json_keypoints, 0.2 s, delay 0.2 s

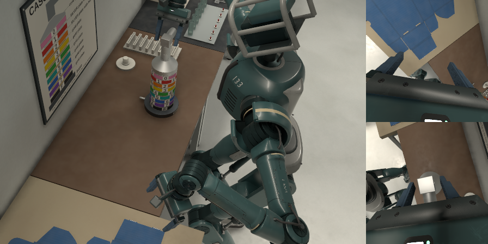R 355 -189 1098, 16 47 -87, 94 -34 0, 62. L 335 447 1014, 36 -8 -93, 45 -86 25, 110. Base. Camera 344 1127 2141, -4 -67 -74, -100 -3 9
{"right": {"points": [335.1, -244.9, 1202.6, 316.2, -175.0, 1098.5, 393.1, -202.4, 1098.2]}, "left": {"points": [291.0, 456.4, 1125.0, 363.9, 391.2, 1029.9, 305.6, 502.8, 997.5]}, "base": [0.0, 0.0, 0.000]}

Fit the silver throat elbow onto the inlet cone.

{"right": {"points": [338.5, -247.9, 1243.0, 319.6, -178.1, 1139.0, 396.5, -205.5, 1138.7]}, "left": {"points": [290.8, 456.3, 1124.8, 363.7, 391.1, 1029.7, 305.3, 502.7, 997.3]}}
